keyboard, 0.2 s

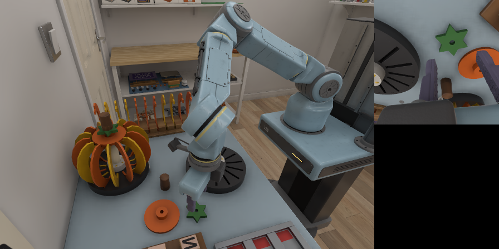R 38 398 313, -1 100 0, -48 -1 -88, 50. Camera 1311, 0 56 83, 100 -1 0

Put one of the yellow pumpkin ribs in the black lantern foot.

> d3 r46 w17 e2
